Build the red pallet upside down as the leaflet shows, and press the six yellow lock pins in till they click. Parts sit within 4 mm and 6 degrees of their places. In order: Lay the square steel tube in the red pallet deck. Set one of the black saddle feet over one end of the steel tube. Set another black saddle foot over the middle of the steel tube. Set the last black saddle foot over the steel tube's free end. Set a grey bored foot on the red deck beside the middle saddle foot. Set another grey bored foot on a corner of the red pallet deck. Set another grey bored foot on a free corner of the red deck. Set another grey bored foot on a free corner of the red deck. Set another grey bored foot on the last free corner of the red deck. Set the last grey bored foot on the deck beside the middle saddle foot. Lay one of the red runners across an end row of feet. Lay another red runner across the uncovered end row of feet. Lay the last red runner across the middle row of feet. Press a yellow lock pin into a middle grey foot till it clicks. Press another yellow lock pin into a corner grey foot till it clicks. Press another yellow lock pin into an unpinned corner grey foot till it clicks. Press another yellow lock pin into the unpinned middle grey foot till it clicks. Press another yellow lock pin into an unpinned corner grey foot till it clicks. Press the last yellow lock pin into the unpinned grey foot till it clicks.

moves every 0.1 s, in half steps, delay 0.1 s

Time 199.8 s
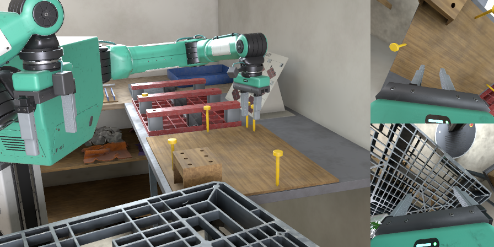C517 R436563432499600500529500596110e367549385 L546599570499600500443499582040e508559651

L550512409500514498500
L547522413500512498500e536500409
L542530424500510498500
L528534451
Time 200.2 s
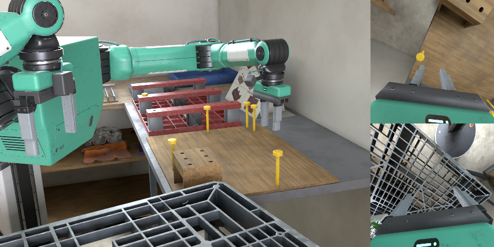C517 R436563431499600500529500596110e367548385 L557602549500600501452499588040e517559631

L515538477
L505528495
L498516502
L499506504
